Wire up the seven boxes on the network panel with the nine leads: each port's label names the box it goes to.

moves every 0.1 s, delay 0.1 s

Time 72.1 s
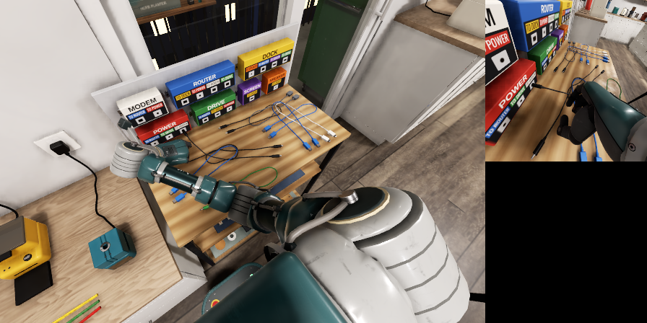C557 R443643353480590538588500548010t518529607i518565608m507543574r490540566l478539560e505624295 E466557

R494508501500492500500t501505498i501495498m500500498r500500498l501500498
R496505501501487500500t500500499i500499500m499500500r501500500l501500500
R499505501501484501500t500503499i500496499m500500499r500500499l500500499
R499505501500483501500t500499501i500500501m500500501r500500501l500500501
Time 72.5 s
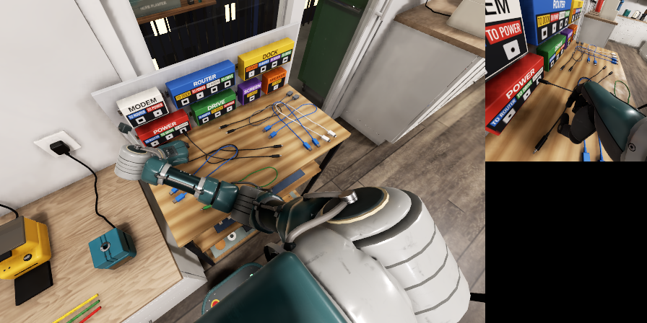C557 R441647354474590535580499560006t518532605i518562607m506543573r490540565l479539559e510626295 E466557

R498504501500482501500t500501500i500498500
R498505501501482501500t500499501i500501501
R498505501501482501500e523500509
R498504500500483500500e522498510
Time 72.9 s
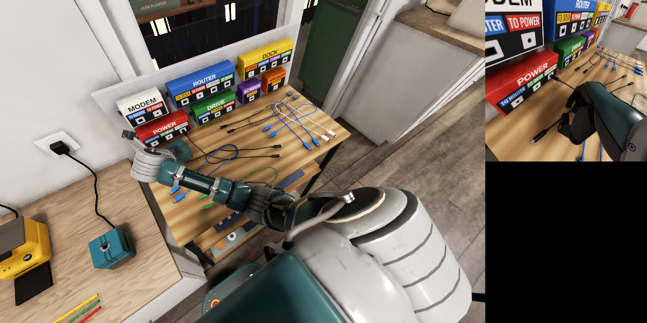C557 R440649354466590528564500577004t518533606i518561607m506543574r490540566l479539560e517627297 E466557

R498504501500483500500
R498505501500482501500
R498505501500482501500
R499504501500483501500
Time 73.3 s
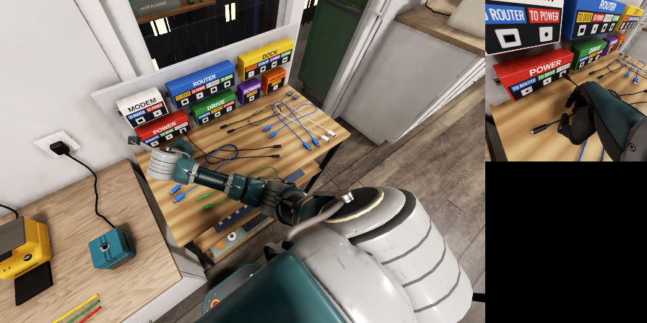C557 R439652355459590517538500593005t518532606i518562608m506543574r490540566l479539560e529626301 E466557

R498504501500483501500
R498505501500483501500
R499505501500483501500e519492513
R499505501500482501500e519490514
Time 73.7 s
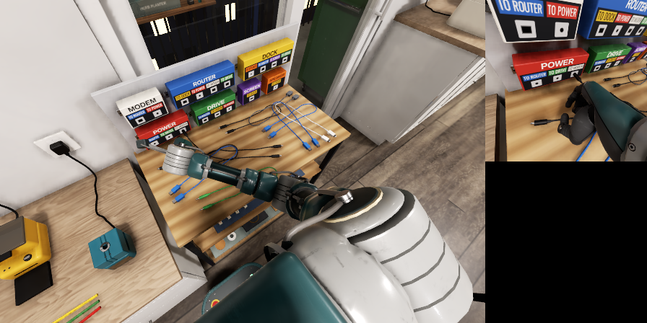C557 R438654355455589506513500599005t518532606i518562608m506543574r490540566l479539560e537624305 E466557

R499505501500483501500e516490512
R499505501500484501500
R498504500500486501500
R498504500500488500500
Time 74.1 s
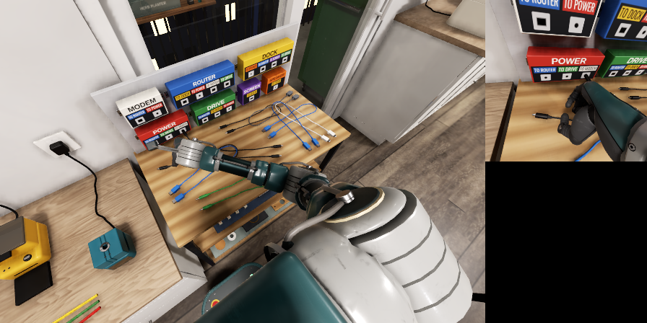C557 R437656356454589495490500600005t518532606i518562608m506543574r490540566l479539560e541620308 E466557

R499505500500492500500
R499506500500495501500
R500507499
R500506499500499500500
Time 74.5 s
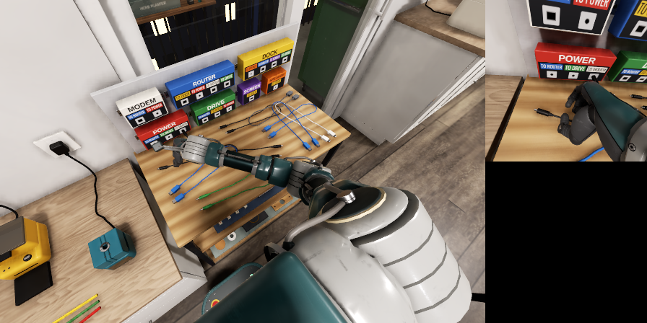C557 R437659356455588489477500597005t518532606i518562608m506543574r490540566l479539560e544618310 E466557

R500503498
R500501499
R500500499
hold
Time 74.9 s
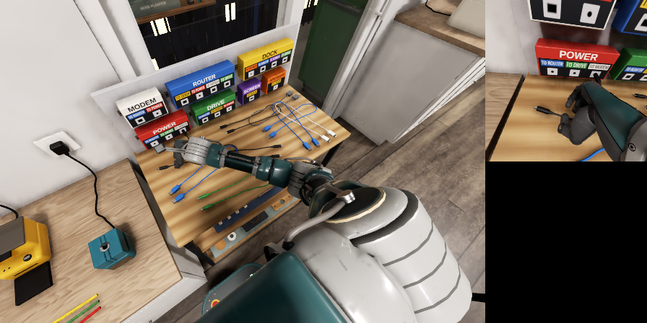C557 R437661356455588488476501597005t518532606i518562608m506543574r490540566l479539560e544619310 E466557

hold
R498500498
R496500497
R495500497
R494501497
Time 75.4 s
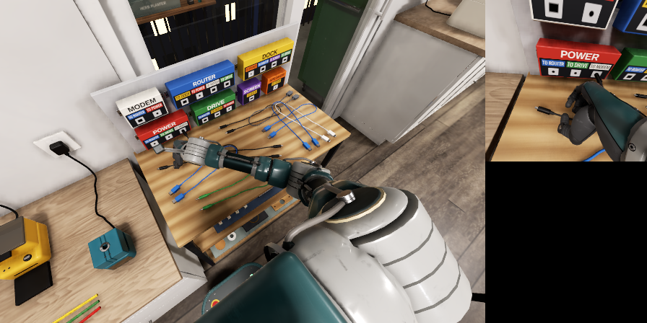C557 R436661355455588489476501597005t518532606i518562608m506543574r490540566l479539560e542619310 E466557

R494501497500499500500
R495501497
R495501497
R495501497
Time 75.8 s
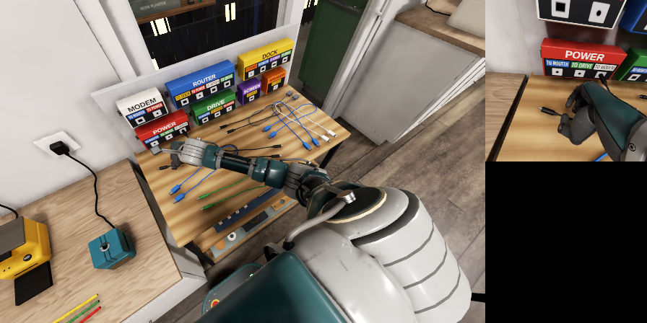C557 R433662355455588488476501597005t518532606i518562608m506543574r490540566l479539560e540619310 E466557

R495501497501499500500
R495502497
R495502497500499500500
R495502497
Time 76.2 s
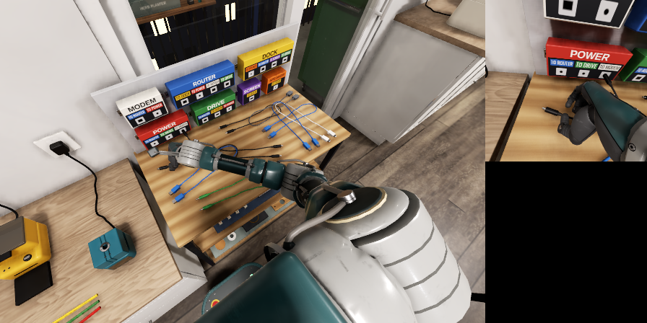C557 R431663354455588488474500597005t518532606i518562608m506543574r490540566l479539560e539620309 E466557

R496502497
R496503498
R496504498500499500500
R497504498
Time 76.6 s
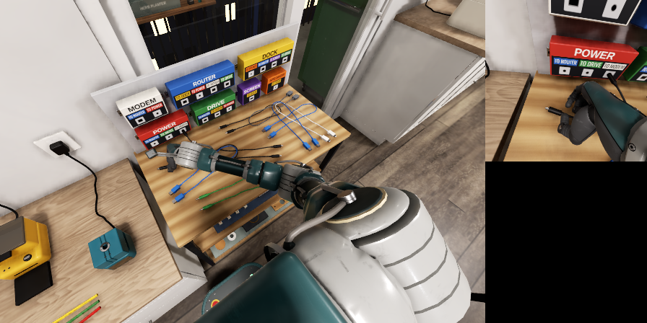C557 R430664354455588487474500597005t518532606i518562608m506543574r490540566l479539560e537620309 E466557

R498505498
R499505498
R500504498
R500504499
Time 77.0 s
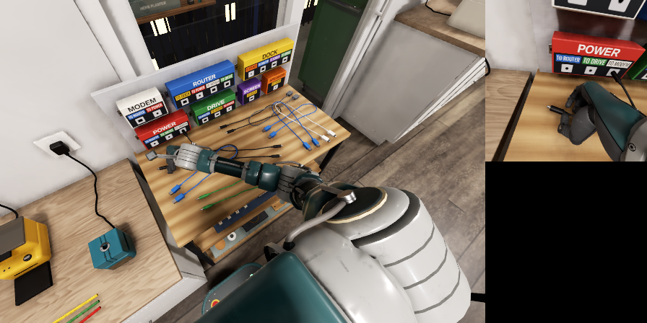C557 R429666353455588487473501596005t518532606i518562608m506543574r490540566l479539560e536621308 E466557

R500503499
R500503499
R500503499
R500499499
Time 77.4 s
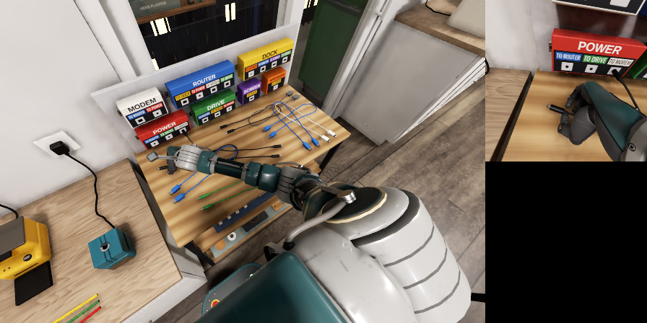C557 R429667353455588487473500596005t518532606i518561607m506543574r490540566l479539560e536621308 E466557

hold
hold
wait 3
Rt500502500i500498500
Rt499505500i500495500
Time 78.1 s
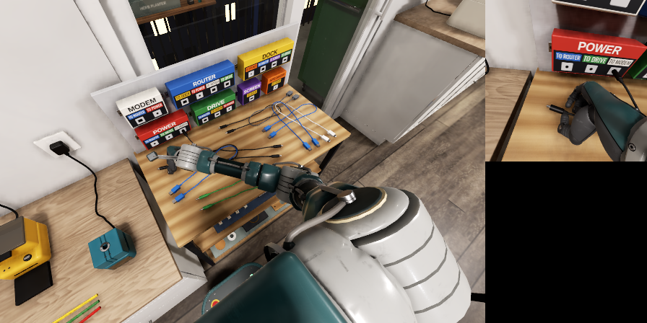C557 R429667353455588487473501596005t518532606i518562608m506543574r490540566l479539560e536621308 E466557

hold
Rt500503500i501495500
Ri501495500
Rt501499499i501498499
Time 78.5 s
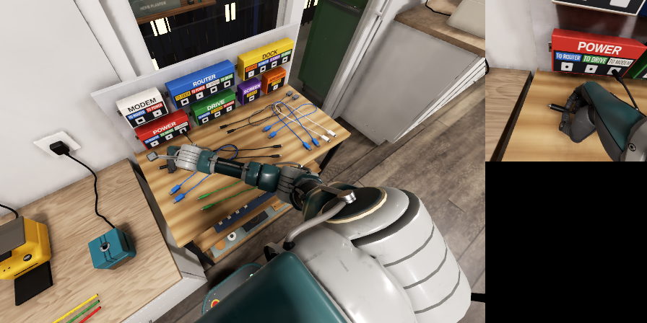C557 R429667353455588487473500596000t517536607i519557608m506543574r490540566l479539560e536621308 E466557

R500501498t501505495i501493495m500500498r500500498l500500498
Rt502512492i502489492m500500497r500500497
R500501499t501508495i501493495m500500497r500500497l501500497
R500501499t500506498i501494498m500500497r500500497
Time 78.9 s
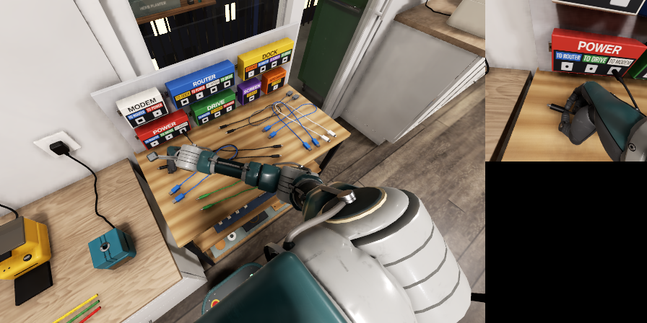C557 R429667353455588487473501596000t518537605i519554606m506543571r490540564l479539558e536621308 E466557

R499501499m500500497r500500497l501501498
Ri501495498m500500497r500500497l500500498
Rt501508497i502493497m500500497r500500497l500500498
R500502498t501510495i502491495m500500497l500500498
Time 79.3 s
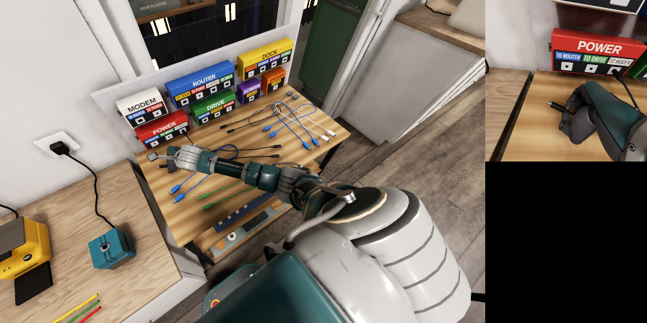C557 R429668354455588487473500596000t518537605i519554607m507543568r490540561l479540555e536621308 E466557

Rt501511494i501490494m500500497r500501497l500501498
Rt502512494i501489493l500501498
Rt502513493i501487492m500501498l500501498
Rt502514493i502487492r499501499
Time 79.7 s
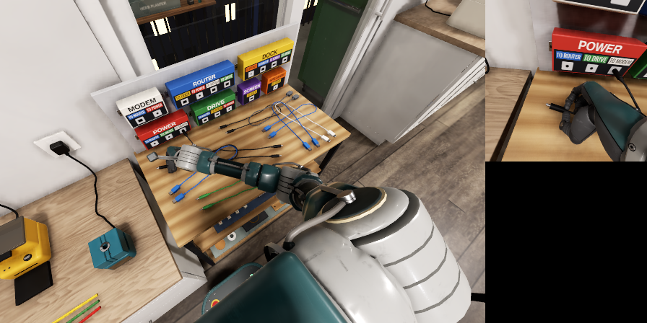C557 R429668353455588487473500596000t517538605i519553607m507543564r490541557l479541552e536621308 E466557

Rm500501499l500501499
R500501499m500501499r500501499
R500493499
R501483498500502500500
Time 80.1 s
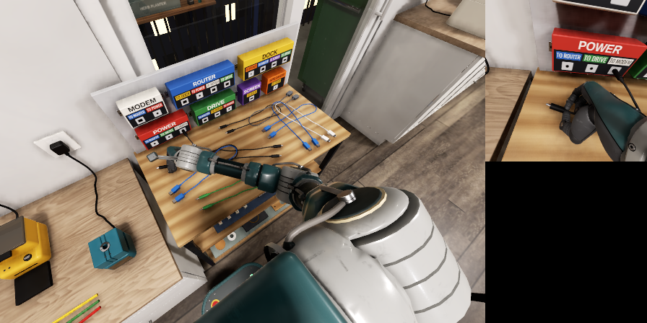C557 R429667353455588487473501596000t517538605i519553607m507545563r490542556l478542551e536621308 E466557

R501475498501507500500t502511495i502489494r499501499
R502473497501512500500t502506498i501494497
R502474496500516500500t502507497i501493496
R502475496500518500500t502509496i502491495
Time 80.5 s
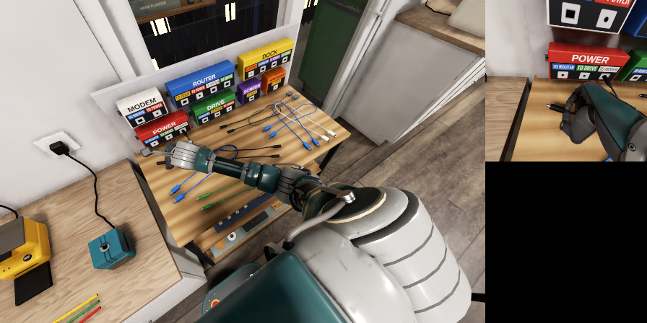C557 R429659353454588492483500599000t517537606i519553608m507545562r490543556l478542551e536622307 E466557

R502476496500518499500t502511494i502490493
R503476496500519499500t503513493i503488492e484503495
R504477496501519500500t503514492i503487491
R505477496501518500500t503515491i503486490
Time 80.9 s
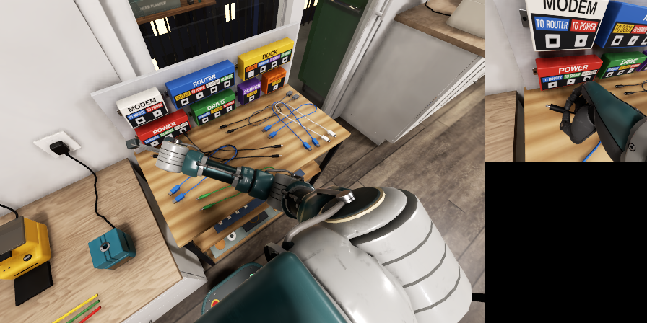C557 R431647352454588507514500599000t517538606i519553608m507545562r489543556l478542551e528625303 E466557

R506477496500518500500
R506477496500519500500i503486491
R506477497500519499500
R507478497500518499500
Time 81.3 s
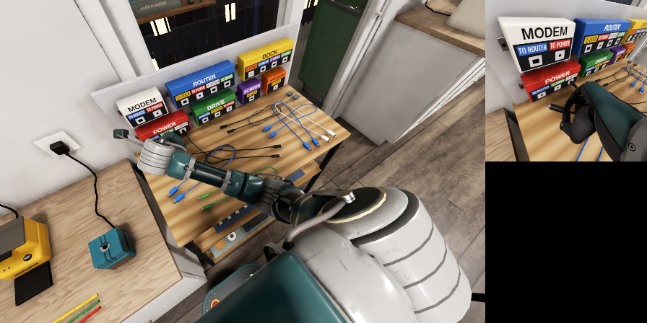C557 R434637352457588519541500591000t517538605i519553608m507545562r489543556l478542551e519625301 E466557

R508479497500518499500e480495501
R509479498500518499500
R510480500500518500500
R511481502500518500500e475499487
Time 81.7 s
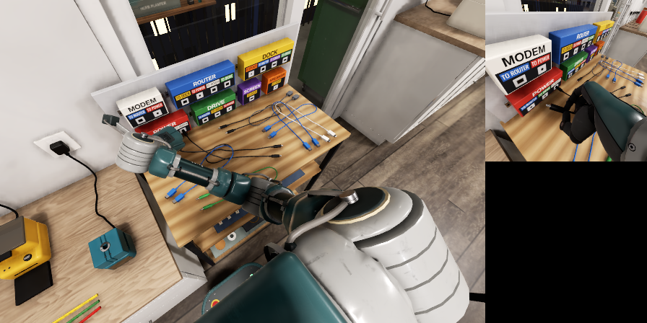C557 R438629351463588529561500579000t517538605i519553608m507545562r489543556l478542551e513624301 E466557

R510486507500518499500t502511494i502489493e470502477
R507492511500518499500t502512494e469499479
R500497516501514499500t503514493i503487492e477493495
R494501519501509499500t503513493e486488510
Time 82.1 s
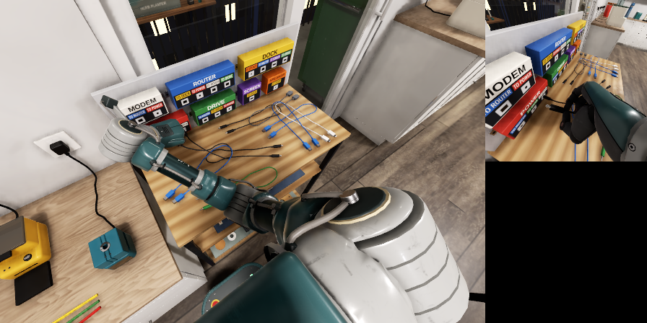C557 R443623356473589538582500557000t516538606i520553608m507545562r489543556l478542551e499622294 E466557

R491502518500505500500t502509496i501491495e493487517
R491501514t502507497i501493496e497488518
R493500509i500493496e500490514
R496500505e500493510
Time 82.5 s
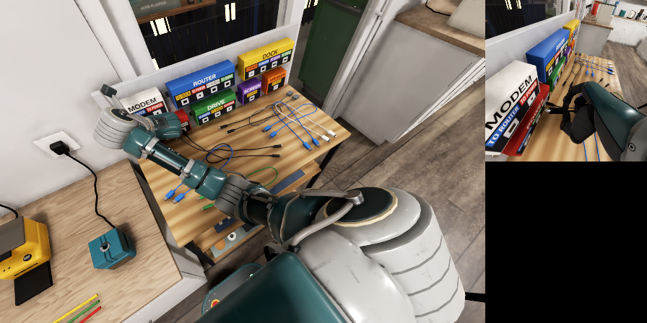C557 R440623364476589540586500552000t516538606i520553608m507545562r489543556l478542551e497617301 E466557

R497499502e500496506
hold
hold
hold
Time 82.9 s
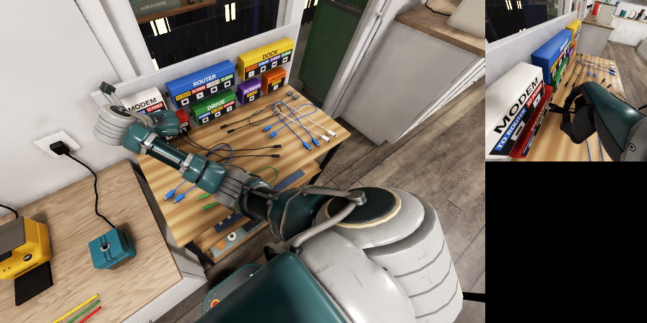C557 R439624365476589540585500552000t516538606i521553608m507545562r489543556l478542551e497616302 E466557

R500500499
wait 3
R500498498497504498500e486498491
R500498498494508496500e471495480
R498498497492509495500t502508496i500492495e463491475
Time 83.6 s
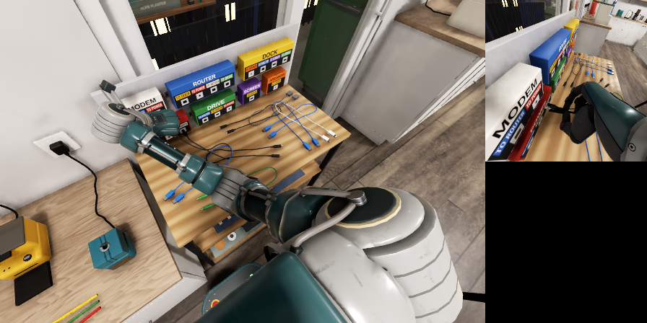C557 R439623365480591537588500547000t516538606i521553608m507545562r489543556l478542551e491615298 E466557

R499498498491510495500e462485477
R500499499490511496500t503510495i501490494e463479482
R500499499490510496500t503512494i502489493e467476487
R499499498493507496500t504513493i503488492e476480493
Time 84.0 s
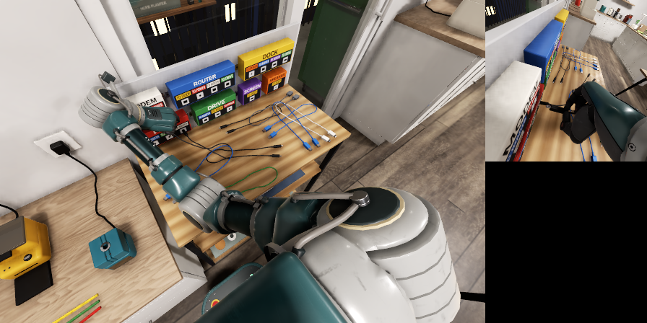C557 R440624365491596525594501533000t516538606i519553608m507545562r489543556l478542551e476608291 E466557

R499499498497504498500t503512493
Rt503508496i502492495
hold
hold
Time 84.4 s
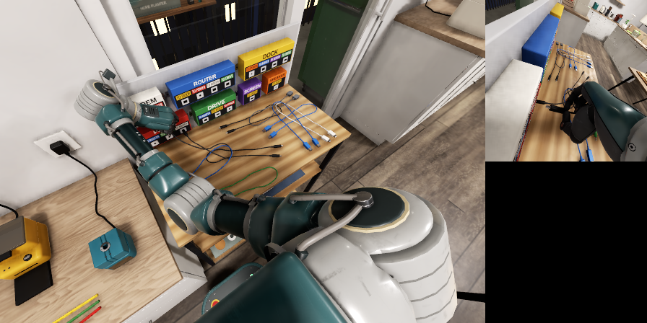C557 R439623364493597522596500530000t516538606i522552608m507545562r489543556l478542551e473605290 E466557

hold
hold
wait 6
R501499499
hold
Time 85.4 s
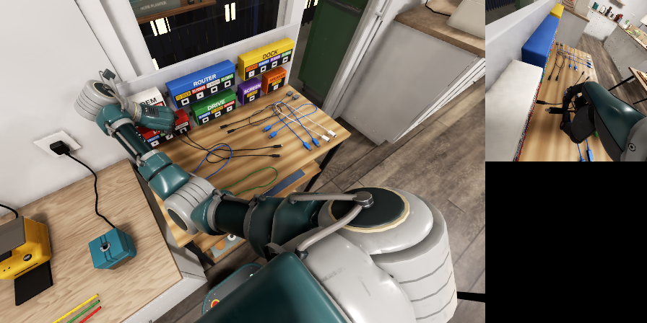C557 R439623364493597522596500530000t516538606i523552608m507545562r489543556l478542551e473605290 E466557

hold
hold
R501499498500501500500
hold
hold
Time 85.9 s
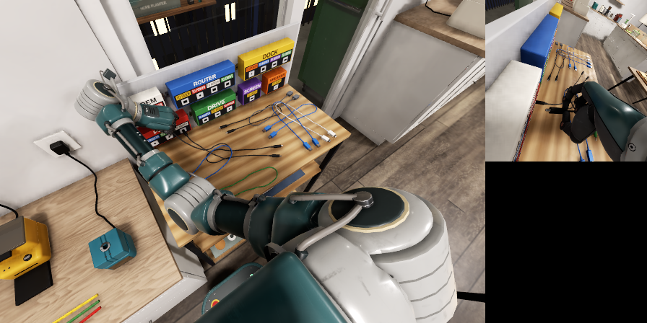C557 R440623364493597522596500529000t516538606i523552608m507545562r489543556l478542551e473605290 E466557

hold
R503501498503495501500
R506502498507491503500e518521495
R508502498509490503500e525524499
R507501498507491503500e524520502
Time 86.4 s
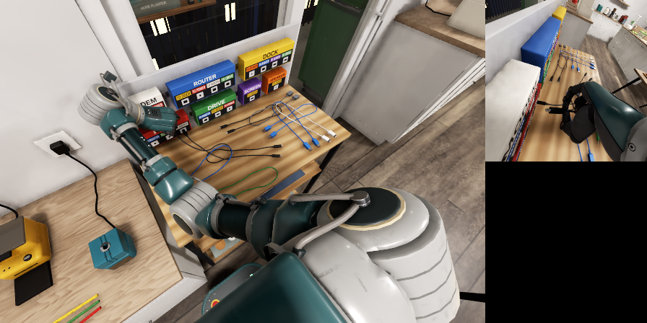C557 R441624364489595528593500537000t516538606i523552608m507545562r489543556l478542551e480612288 E466557

R504501498504494502500e514511502
R501500499
hold
hold
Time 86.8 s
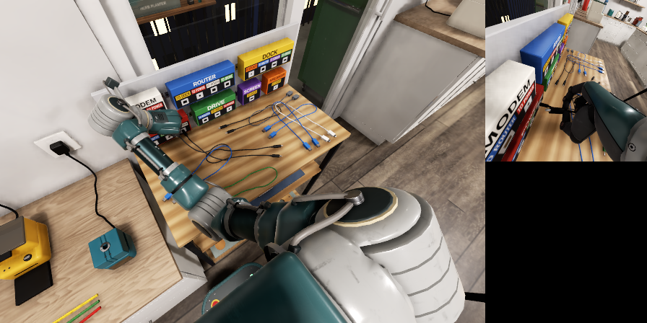C557 R442624364485594532590500544000t516538606i523552608m507545562r489543556l478542551e483616289 E466557

hold
R503499499 B500500501
R506499501500501500500 B500501504
R509500503500502500500 B500502508
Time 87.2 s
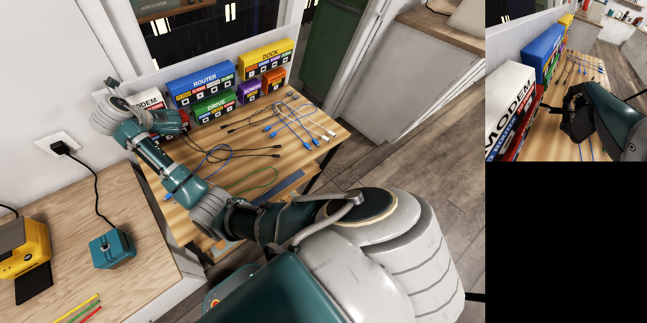C557 R443624365485594532590500543000t516538606i523552608m507545562r489543556l478542551e484616289 E466557

R511500504500502500500 B500502511
R514499505500503500500 B500502513
R517499506500503500500 B501503515
R520499507500503500500 B501504517
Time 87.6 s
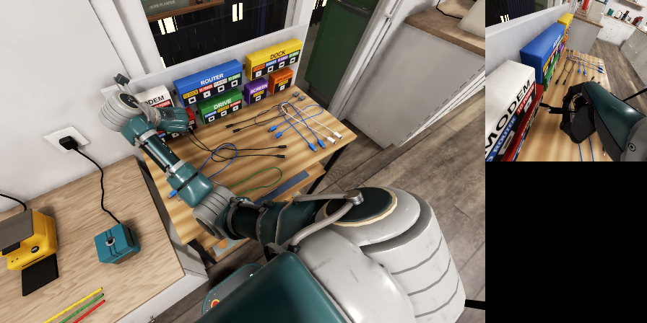C557 R449624367486594532592500539000t516538606i523552608m507545562r489543556l478542551e486617290 E466557

R522500508500504500500 B501504519
R524499508501505500500 B500504520
R526499508501505499500 B500504522
R527500508500504499500 B500504522
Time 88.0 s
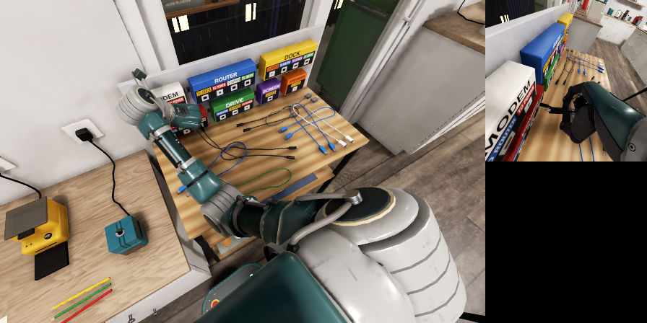C557 R459624371488593533594500534000t516538606i523552608m507545562r489543556l478542551e490618291 E466557

R526500508500504500500 B501505523
R526499508500505500500e514504508 B501505523
R526499506500505500500 B500504522
R526499506500504500500 B500504521
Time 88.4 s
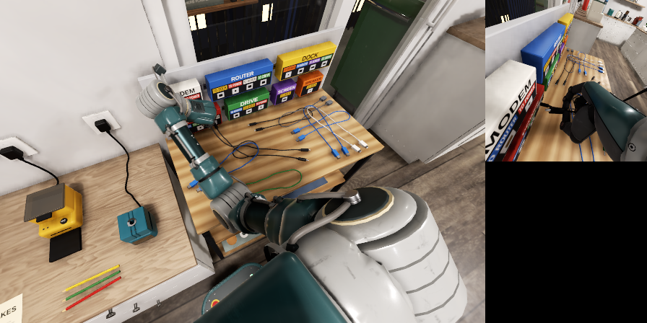C557 R472624375490594534596500527000t516538606i523552608m507545562r489543556l478542551e497621294 E466557

R525499505500504500500 B500504520
R522499504500504500500 B501504519
R519500503500503499500 B501503517
R517500503500503499500 B500503514
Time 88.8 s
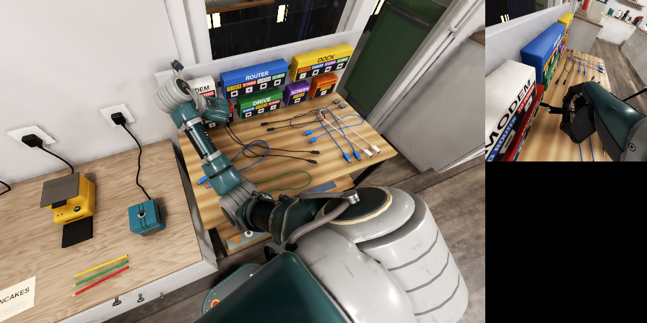C557 R481624377492594534598500522000t516538606i523552608m507545562r489543556l478542551e500622295 E466557

R514499502 B500502512
R512499500501502500500 B500502509
R508499500 B500501507
R504499500500501500500
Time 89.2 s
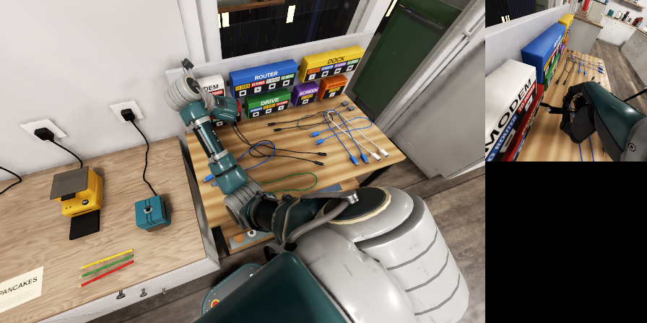C557 R487624378494594535598500519000t516538606i523552608m507545562r489543556l478542551e503623296 E466557

hold
hold
hold
hold
R498499503497503499500e490493505
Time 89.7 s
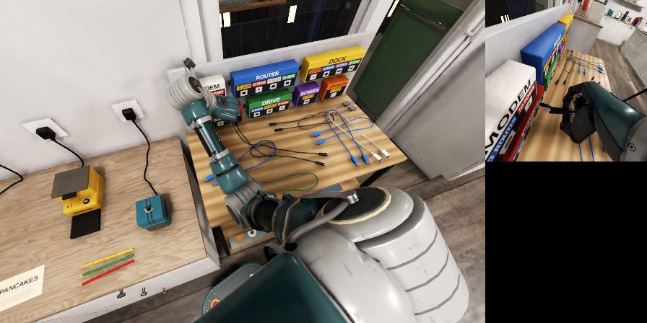C557 R488624378494594534598500519000t516538606i523552608m507545562r489543556l478542551e503623296 E466557

R497500508494506499500e479485509
R496500509494508499500e475482509
R496499507494507499500e477483507
R498499504496505499500e485487507
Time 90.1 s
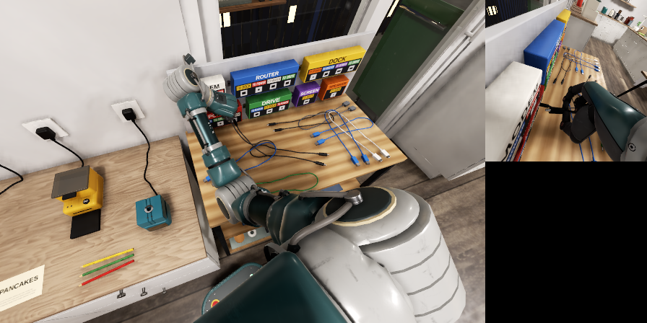C557 R487625381497596528599500511000t516538606i523552608m507545562r489543556l478542551e496618299 E466557

R499499503498503500500
hold
R499499500
hold
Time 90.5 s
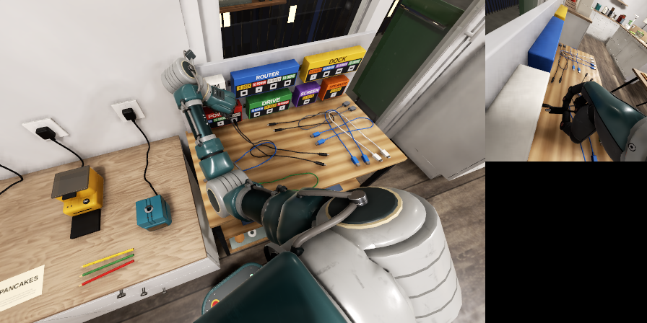C557 R486624383498597524600500506000t516538606i523552608m507545562r489543556l478542551e492614301 E466557

hold
hold
R500499499
R500499500500499500500
R500498502
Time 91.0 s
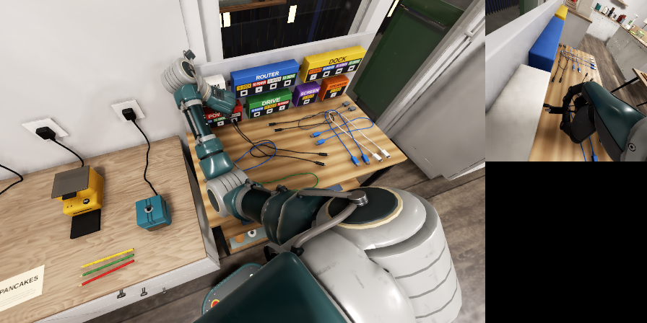C557 R486624383498597524600500506000t516538606i523552608m507545562r489543556l478542551e492614301 E466557

R499499503
R499499502
R499499501e503498505
R499499501e503498506
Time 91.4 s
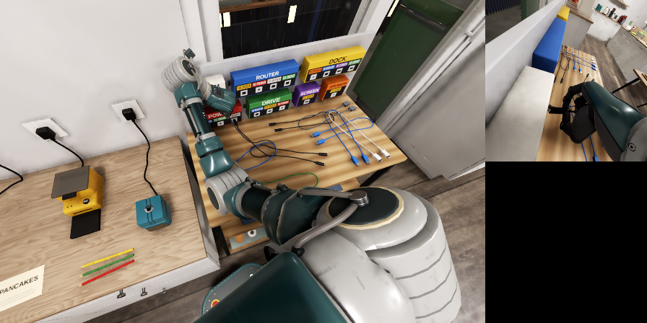C557 R486624385498597524600500507000t516538606i523552608m507545562r489543556l478542551e493614302 E466557

R499499502e502497505
R498499502e501497505
R498498502
R498498502t503509495i498492494
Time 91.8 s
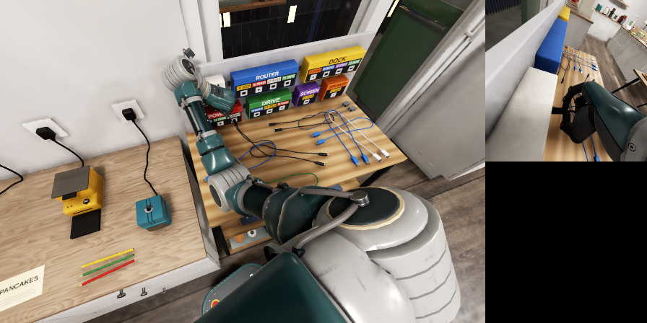C557 R485625386498597524600500507000t516538606i523552608m507545562r489543556l478542551e493613304 E466557

R500499499t503510494i498490493
R499499498t504512493i499489492
hold
hold
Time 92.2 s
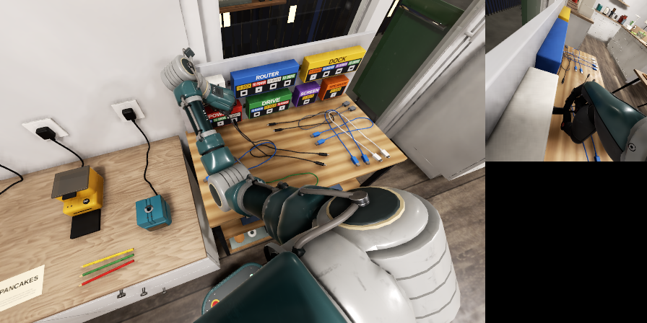C557 R485625386498597524600500507000t515539606i519553608m507545562r489543556l478542551e493613304 E466557

Rt504510495i502490494
Rt504507497i502493496m500500501r500500501l500500501
Rt504504499i501496498m500499503r500499503l501499502
R500499497t504504498i500495497
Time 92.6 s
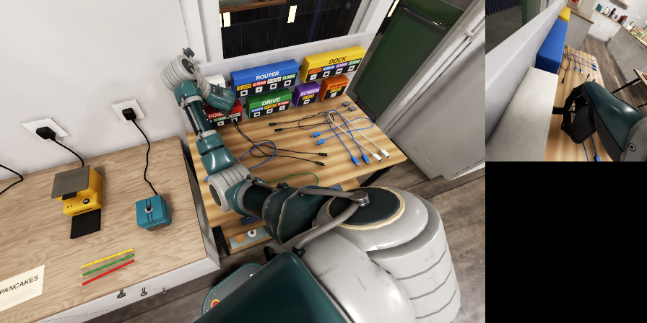C557 R485624386498597524600500507000t515538606i521553608m507545564r490542557l478542552e493613304 E466557

R501498496t503505497
R501499495t503505498i500495497m500500501
Rm500500501r500500501l500500501
hold
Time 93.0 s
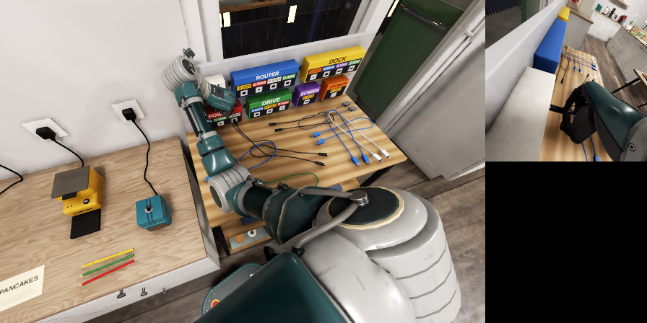C557 R486624385498597524600500507000t516537607i519553608m507544566r490542559l478541553e493614303 E466557

hold
R499499498
R498499497500501500500e494497499
R498499497m500500502r500500501
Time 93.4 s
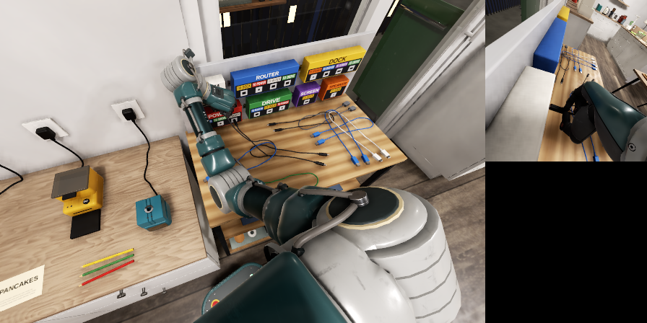C557 R485624385498597524600500506000t516537607i519553608m507544566r490542559l478541554e492613302 E466557

hold
R500499499500500499500
hold
hold
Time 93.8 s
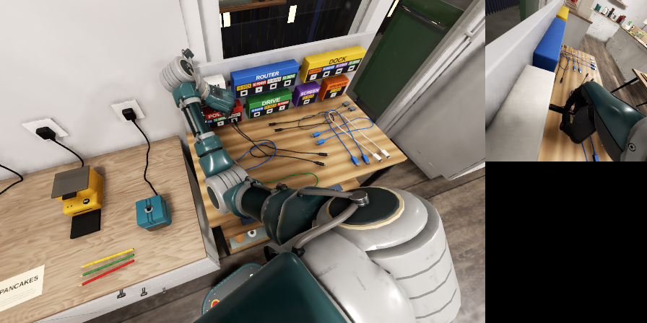C557 R485624384499597524600499506000t516537607i519553608m507544568r490542560l478541554e492613302 E466557

hold
R499499498500498501500
R498499498500496501500
R498499498501496500500e506503501
R498499498501497500500e506502502
